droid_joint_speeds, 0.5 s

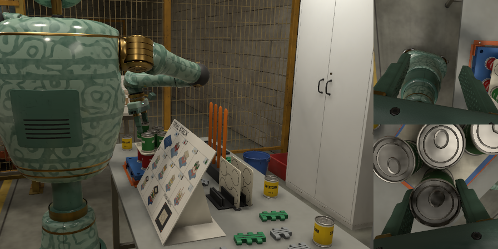R joints 68 51 -86 119 111 -119 44, 348 -251 186, -9 -19 -98, -90 43 0, 52. L joints 112 17 -97 115 125 -99 -50, 368 19 375, 21 0 -98, 4 -100 0, 66. Torso joints 481. Base. Camera -1150 -276 563, 97 -10 -23, -10 -99 1

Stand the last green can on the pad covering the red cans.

[-0.17, -0.03, 0.06, -0.08, -0.16, 0.05, -0.07, 0.63, 0.00, 0.00, 0.00, 0.00, 0.00, 0.00, 0.00, 0.40, 0.000, 0.000, 0.000, 0.000]
